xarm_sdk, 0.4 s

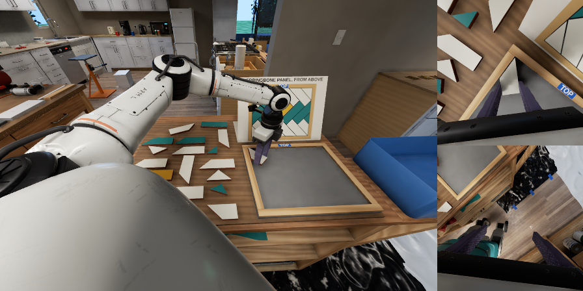R 299 -222 308, 0 0 -100, 0 -100 0, 128. L 551 243 43, 0 0 -100, 100 6 0, 47. Base. Head 46 42. Camera 128 60 494, 52 53 -67, 72 -70 0
right.set_servo_cartesian([299.2, -222.4, 308.1, -180.0, 0.0, 0.0])
right.set_gripper_position(850)
left.set_servo_cartesian([550.6, 242.7, 42.6, 179.9, 0.0, 93.6])
left.set_gripper_position(313)
base.move(0.0, 0.0, 0.0)
head.move(45.8, 42.0)

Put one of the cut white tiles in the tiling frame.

right.set_servo_cartesian([299.1, -222.4, 308.1, -180.0, 0.0, 0.0])
left.set_servo_cartesian([550.4, 243.1, 38.4, 179.9, 0.0, 93.6])
left.set_gripper_position(247)
